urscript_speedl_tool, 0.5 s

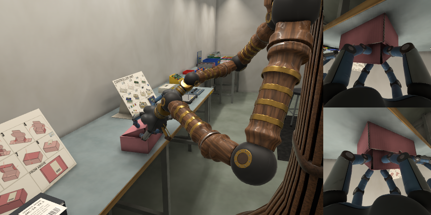R -48 437 1220, -73 65 -22, -29 -58 -76, 46, tips 0 -36 178, 31 0 177, -1 30 176, -31 0 176. L -103 442 1056, -46 63 62, -24 58 -78, 51, tips 0 37 178, 35 0 177, -3 -33 177, -31 0 176. Base. Camera 1362, -1 31 95, 100 4 0

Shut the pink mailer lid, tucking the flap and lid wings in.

speedl(in_tool([0.002, 0.000, 0.002, -0.02, -0.02, -0.01]), a=5) # right
rq_move(195) # right
set_thumb([0.000, -0.003, 0.002]) # right
set_index([0.006, 0.000, 0.003]) # right
set_middle([0.000, 0.005, 0.003]) # right
set_ring([-0.005, 0.000, 0.002]) # right
speedl(in_tool([0.000, 0.000, 0.001, 0.00, 0.00, 0.00]), a=5) # left
rq_move(209) # left
set_thumb([0.000, -0.005, 0.000]) # left
set_index([-0.004, -0.002, -0.001]) # left
set_middle([-0.005, -0.001, 0.002]) # left
set_ring([0.003, 0.000, 0.000]) # left
set_base([0.000, 0.000, 0.000])
